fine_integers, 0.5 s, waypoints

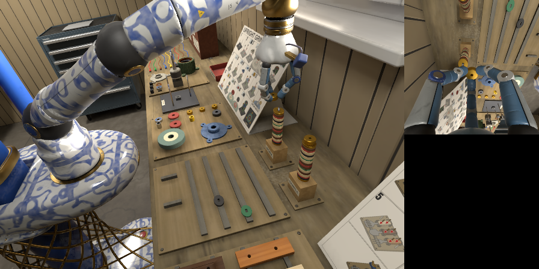R 638 -107 226, -1 2 -100, -90 45 2, 20, tips 0 -17 146, 16 9 146, -16 9 146. Base. Camera 393 -598 532, 8 79 -61, 97 -21 -14
63837,-10729,22602,16518,-26677,-323,1958,0,-1700,14638,1561,909,14608,-1596,895,14602,0,0,0

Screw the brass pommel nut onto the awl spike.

66116,-9694,22345,16667,-26615,-122,462,0,-910,14321,551,329,14101,-600,300,14104,5,4,0
